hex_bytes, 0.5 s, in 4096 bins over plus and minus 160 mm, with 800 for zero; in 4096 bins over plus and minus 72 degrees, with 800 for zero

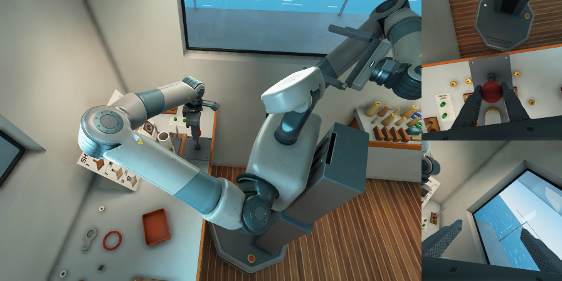R 344 377 608, -71 8 70, 48 -67 57, 128. L -67 746 552, 0 100 0, -10 0 -100, 42. Base. Camera 1783, 0 82 57, 100 0 0

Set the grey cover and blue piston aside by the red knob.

800800800800800800000816801A398037FC800BFC800800800
